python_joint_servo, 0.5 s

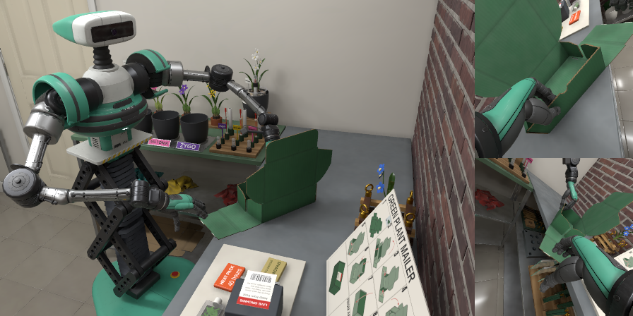R joints 29 52 -44 103 87 -46 -45, 451 -120 889, 10 21 -97, 37 90 23, 74, tips 15 2 126, 21 89 125, 4 92 125, -12 93 122, -28 96 107. L joints 77 55 -93 79 104 -35 -31, 575 243 910, 4 -3 -100, -72 69 -6, 0, tips 16 -40 123, 21 -54 126, 5 -49 125, -12 -45 121, -28 -49 109. Torso joints 331. Base. Camera 1187 -906 1650, -50 74 -45, 84 54 -4
right.servo_j([0.511, 0.900, -0.777, 1.795, 1.518, -0.803, -0.779])
right.gripper.move(0.074)
right.move_thumb(0.015, 0.002, 0.126)
right.move_index(0.021, 0.089, 0.125)
right.move_middle(0.004, 0.092, 0.125)
right.move_ring(-0.012, 0.093, 0.122)
right.move_little(-0.028, 0.096, 0.107)
left.servo_j([1.344, 0.954, -1.629, 1.383, 1.810, -0.618, -0.536])
left.gripper.move(0.000)
left.move_thumb(0.016, -0.040, 0.123)
left.move_index(0.021, -0.054, 0.126)
left.move_middle(0.005, -0.049, 0.125)
left.move_ring(-0.012, -0.045, 0.121)
left.move_little(-0.028, -0.049, 0.109)
torso.move(0.331)
base.move(0.000, 0.000, 0.000)

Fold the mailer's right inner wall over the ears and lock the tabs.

right.servo_j([0.234, 0.689, -0.540, 1.457, 2.046, -0.815, -1.601])
right.gripper.move(0.065)
right.move_thumb(0.015, 0.005, 0.124)
right.move_index(0.021, 0.087, 0.125)
right.move_middle(0.004, 0.087, 0.125)
right.move_ring(-0.012, 0.088, 0.122)
right.move_little(-0.028, 0.090, 0.109)
left.servo_j([1.318, 0.967, -1.615, 1.387, 1.833, -0.594, -0.581])
left.move_thumb(0.011, -0.076, 0.102)
left.move_index(0.018, -0.025, 0.109)
left.move_middle(0.005, -0.043, 0.121)
left.move_ring(-0.012, -0.044, 0.121)
